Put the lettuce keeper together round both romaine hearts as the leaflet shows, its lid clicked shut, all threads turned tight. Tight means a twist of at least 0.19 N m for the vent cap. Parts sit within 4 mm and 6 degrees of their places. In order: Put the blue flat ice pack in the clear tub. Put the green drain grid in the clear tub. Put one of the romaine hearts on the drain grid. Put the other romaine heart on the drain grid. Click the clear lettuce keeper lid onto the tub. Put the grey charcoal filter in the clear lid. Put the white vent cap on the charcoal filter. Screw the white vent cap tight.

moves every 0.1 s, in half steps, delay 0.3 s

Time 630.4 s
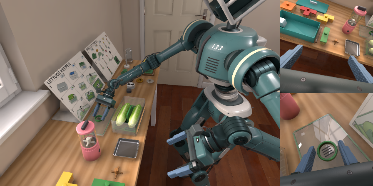C535 R438685452460564435415500552048e522634528 L523630344424564509511500599110e632628340

R500500500500500500490
R500500500500500500490
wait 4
R500478500
R500452500
R498420499
R500404500
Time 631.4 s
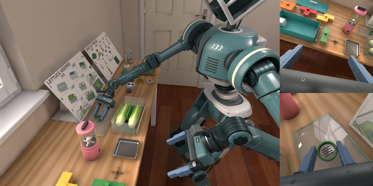C535 R438685452460564435415500552047e522634528 L523630344424564509511500599110e632628340

R500392500501502498500
R506396497
R533426476500502500500
R562462458500504500500
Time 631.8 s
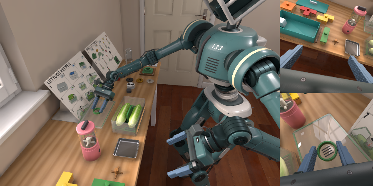C535 R438668452459564435415500553047e520629533 L523630344424564509511500599110e632628340

R588488465
R602496485500502500500
R608500504500502500500
R609500511498502499500
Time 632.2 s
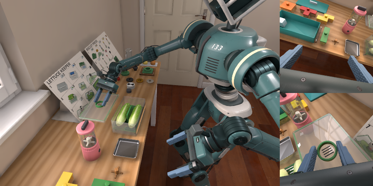C535 R446655447458565436416500555047e518625538 L523630344424564509511500599110e632628340

R604500516499502497500
R598500515
R575500512500500500500
R552502509500500500500
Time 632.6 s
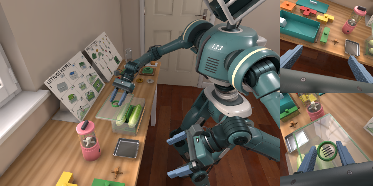C535 R471655448457564437418500557047e527629550 L523630344424564509511500599110e632628340

R525500504
R509500500
hold
hold
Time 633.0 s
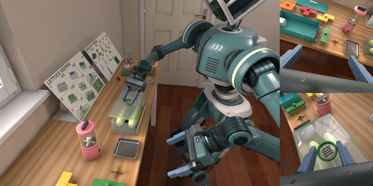C535 R483655450457565437418500557047e532630554 L523630344424564509511500599110e632628340

R498516499
R497532501499500502500
R497536501
R500528500
R501522498
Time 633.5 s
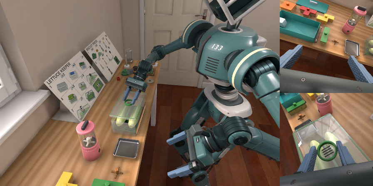C535 R483657450457565437418500557047e533631554 L523630344424564509511500599110e632628340

R502522501
R499516502
R499508502
hold
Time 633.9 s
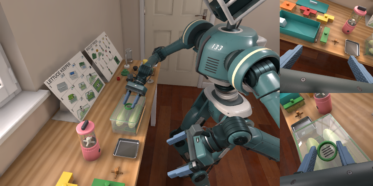C535 R483662450456564437418500557047e534633554 L523630344424564509511500599110e632628340

hold
R499492502500502500500
R498474499497502501500
R498460499495502502500
R498460499
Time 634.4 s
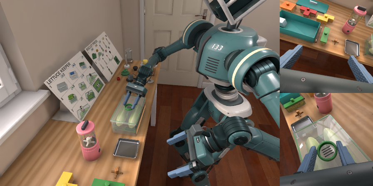C535 R483663450456563436417500556047e535633554 L523630344424564509511500599110e632628340

R500476500497500501500
hold
hold
hold
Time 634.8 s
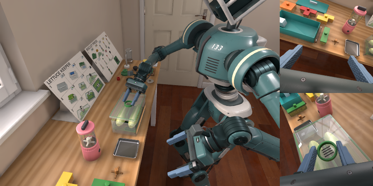C535 R482656450455562435418500557047e534632555 L523630344424564509511500599110e632628340

R501512503
R502526505
R502530505
R501524503
R502522501
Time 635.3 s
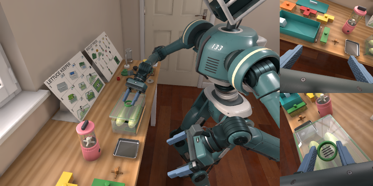C535 R483659450456562435418501557047e535632556 L523630344424564509511500599110e632628340

R501520498
R500514500
hold
hold
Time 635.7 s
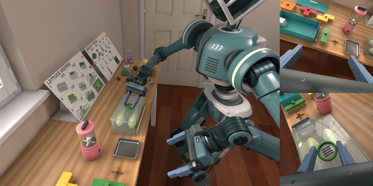C535 R483663451456561435417500556047e536634556 L523630344424564509511500599110e632628340

R499508502
R499514502
R499520502
R499526502
R499530502
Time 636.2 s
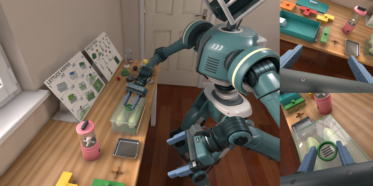C535 R483664450455561434417500556047e537634556 L523630344424564509511500599110e632628340

R499532502
R499532502
R501526503
R501518503
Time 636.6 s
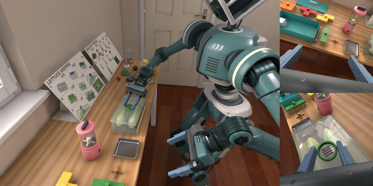C535 R483664450455559433417500556047e538635556 L523630344424564509511500599110e632628340

R501510503
R501502503
R501496503
hold
hold
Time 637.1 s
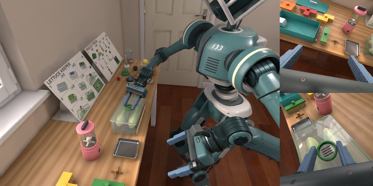C535 R483665450455560434417500556047e538635556 L523630344424564509511500599110e632628340

R500494500
hold
hold
R500500500
hold
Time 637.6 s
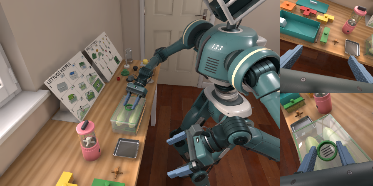C535 R483665451456562435418500557047e537635555 L523630344424564509511500599110e632628340

hold
hold
R502498501500500500519
R502496501
R502494501
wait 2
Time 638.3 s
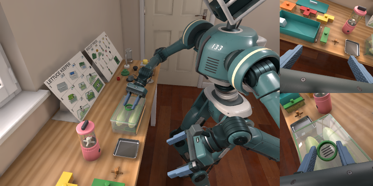C535 R483664450455561435418500557051e537635555 L523630344424564509511500599110e632628340

R500502500
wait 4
R500480500500500500494
R499456502
R498430512500498500500
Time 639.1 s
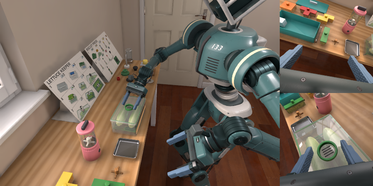C535 R483664451455562435418500557066e537634555 L523630344424564509511500599110e632628340

R500420527503494499500
R499440558504492497500
R497474584504488497500
R496508599504488497500
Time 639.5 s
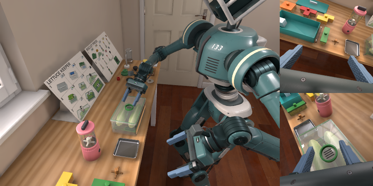C535 R483656451456562435417500556060e535632557 L523630344424564509511500599110e632628340

R497526602503488499500
R497536602503488499500
R495536601503488499500
R496536599504488497500
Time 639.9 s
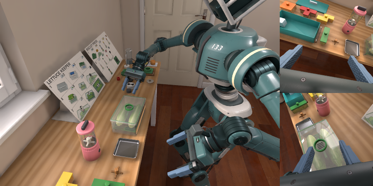C535 R482649467461564433413500550060e539619570 L523630344424564509511500599110e632628340

R496536599504490497500
R498536600503490499500
R498536600503488499500
R498536600501488498500
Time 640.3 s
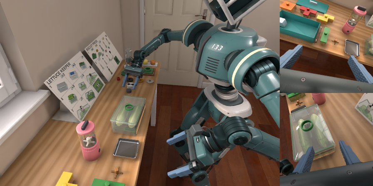C535 R481657491468566432409500542060e551605582 L523630344424564509511500599110e632628340

R497536597501490498500
R496534595503492499500
R497530589502494501500
R498524569
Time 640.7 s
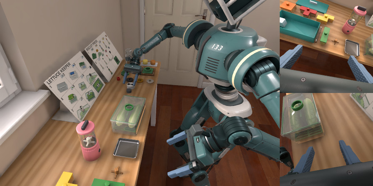C535 R481664509473567431407500536060e555600585 L523630344424564509511500599110e632628340

R498516546
R499508524
hold
hold
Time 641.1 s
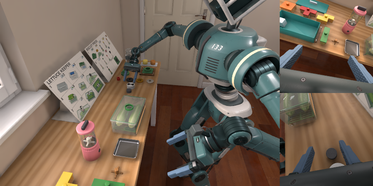C535 R480670528476568431405500532060e557598586 L523630344424564509511500599110e632628340

hold
hold
R495518484
R491538470501500498500
R492556471
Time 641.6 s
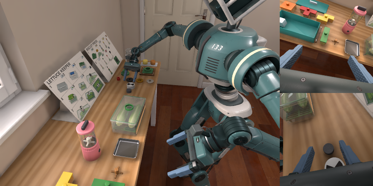C535 R480671530476568431405500532060e557598586 L523630344424564509511500599110e632628340

R495562484
R498554495
R501538498e491520491
R502520501
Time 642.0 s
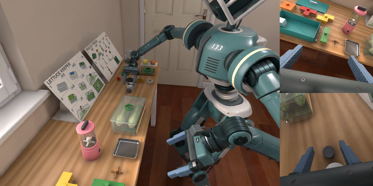C535 R479678526477569431405500532060e555605584 L523630344424564509511500599110e632628340

hold
hold
hold
R500500500500500500460
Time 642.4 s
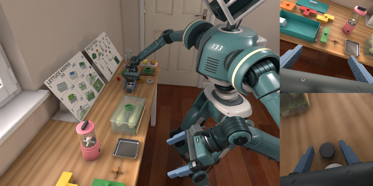C535 R478686525477569431405500532060e554610582 L523630344424564509511500599110e632628340

R500500500500500500460
R500500500500500500460
R500500500500500500460
R500500500500500500462
hold
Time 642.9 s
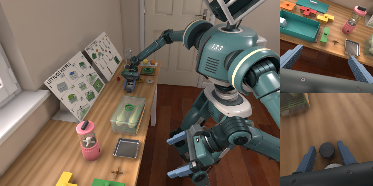C535 R479686525477569431405500532043e554610582 L523630344424564509511500599110e632628340

hold
hold
R500476500
R499452497
R499424488
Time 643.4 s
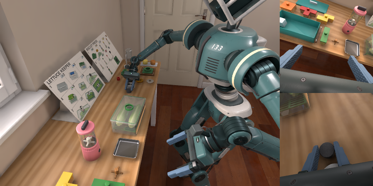C535 R479686525477569431405500532035e554610582 L523630344424564509511500599110e632628340

R501412471
R503420443500498500500
R506440415
R507454400498496499500
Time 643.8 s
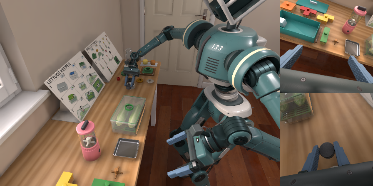C535 R478675524476569431405500532035e554605584 L523630344424564509511500599110e632628340

R506458397
R507458395
R507458395500498500500
R506460397500496500500
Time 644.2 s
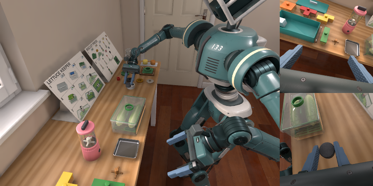C535 R480662506478569431405500530035e553602584 L523630344424564509511500599110e632628340

R504460396
R507458395500498500500
R507458395499498502500
R505464395499498502500
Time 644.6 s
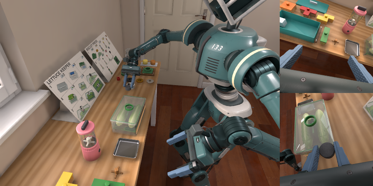C535 R481653482480568430404500528035e543611576 L523630344424564509511500599110e632628340

R507478395498498499500
R507512409500498500500
R505546430500498500500e473530448
R502558461
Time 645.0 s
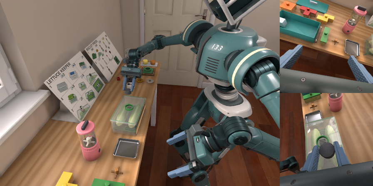C535 R482646462480568429404500527035e534616567 L523630344424564509511500599110e632628340

R501548485
R501528498
hold
hold
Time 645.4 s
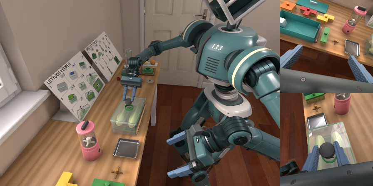C535 R483655450481568429403500526035e528623555 L523630344424564509511500599110e632628340

hold
R501504503
R502508505502498501500
R502508505
R501506503
R500508500
